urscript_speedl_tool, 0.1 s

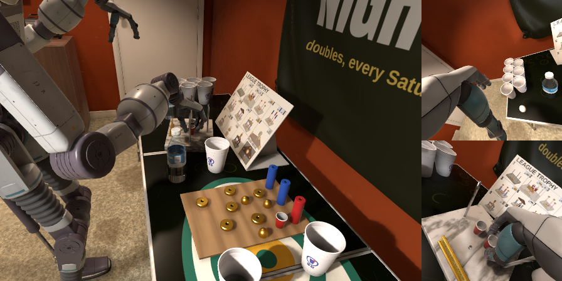R -62 560 1029, 2 100 1, 88 -2 47, 31, tips 22 33 153, 34 84 155, 9 84 154. L -417 249 1364, 1 100 3, -69 3 -72, 119, tips 21 14 152, 30 -130 154, 6 -130 154. Base. Camera 624, 2 52 86, 100 -5 0

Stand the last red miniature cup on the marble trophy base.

speedl(in_tool([0.000, 0.000, 0.000, 0.00, 0.00, 0.00]), a=5) # right
rq_move(168) # right
set_thumb([0.000, 0.000, 0.000]) # right
set_index([0.000, 0.000, 0.000]) # right
set_middle([0.000, 0.000, 0.000]) # right
speedl(in_tool([0.000, 0.000, 0.000, 0.00, 0.00, 0.00]), a=5) # left
rq_move(0) # left
set_thumb([0.000, 0.000, 0.000]) # left
set_index([0.000, 0.000, 0.000]) # left
set_middle([0.000, 0.000, 0.000]) # left
set_base([0.000, 0.000, 0.00])
